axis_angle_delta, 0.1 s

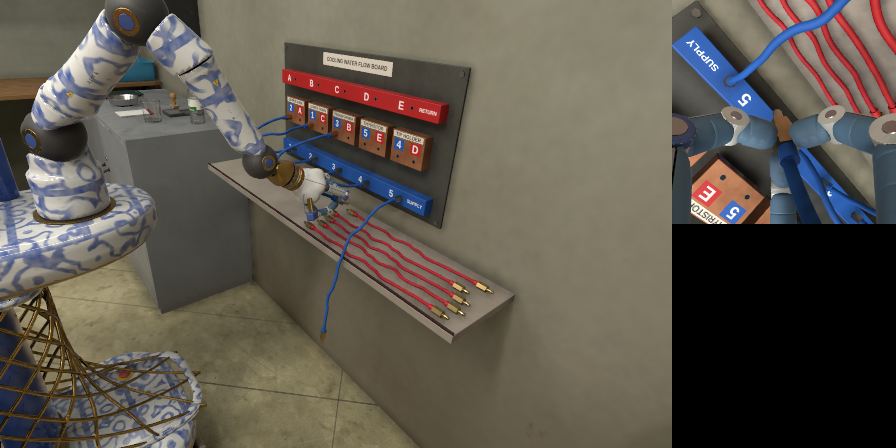R 596 -282 903, 84 -6 -54, -16 93 -34, 11, tips 0 -14 130, 12 6 131, -12 6 130. Base. Camera 7 -992 1314, 56 69 -46, 79 -61 4

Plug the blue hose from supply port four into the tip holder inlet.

position: 2.0 -0.5 2.2; rotation: -0.74 -0.51 0.44 9.1; gripper: 0.0; thumb: 0.0 1.0 -0.7; index: -1.7 -0.9 -1.3; middle: 1.7 -0.6 -1.2
base: 0.0 0.0 0.0
